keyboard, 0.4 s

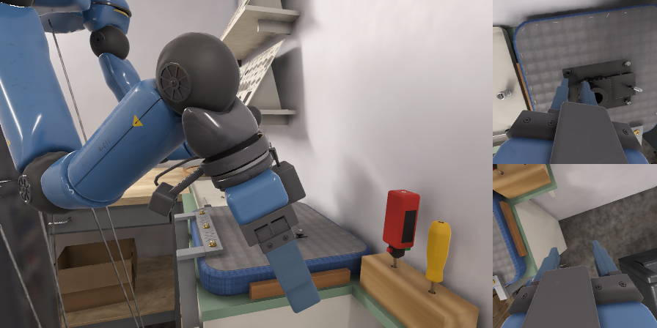R 50 168 276, 42 91 5, 13 0 -99, 64. L 82 218 843, 32 95 -5, -7 -3 -100, 26. Base. Camera 368, 0 17 98, 100 -1 0

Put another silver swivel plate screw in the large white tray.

L> d38 f7 s83 q6 j4
